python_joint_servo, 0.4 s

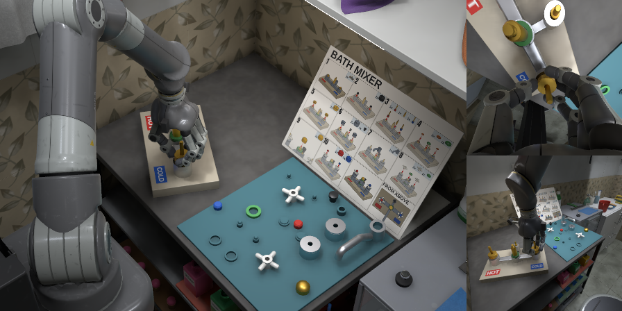R joints -54 46 -23 101 10 44 67, 518 318 96, 3 -5 -100, 52 -85 6, 32, tips 0 -23 174, 30 9 173, 0 32 179, -30 9 173. Torso joints 878. Base. Camera -219 -719 1343, 47 53 -71, 75 -66 0
arm.servo_j([-0.940, 0.801, -0.398, 1.756, 0.173, 0.769, 1.175])
arm.gripper.move(0.032)
arm.move_thumb(0.000, -0.023, 0.174)
arm.move_index(0.030, 0.009, 0.173)
arm.move_middle(0.000, 0.032, 0.179)
arm.move_ring(-0.030, 0.009, 0.173)
torso.move(0.878)
base.move(0.000, 0.000, 0.000)

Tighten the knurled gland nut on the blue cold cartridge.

arm.servo_j([-0.998, 0.838, -0.495, 1.729, 0.269, 0.848, 1.472])
arm.gripper.move(0.016)
arm.move_thumb(0.000, 0.003, 0.163)
arm.move_index(0.030, 0.006, 0.173)
arm.move_middle(0.000, 0.003, 0.171)
arm.move_ring(-0.030, 0.006, 0.173)
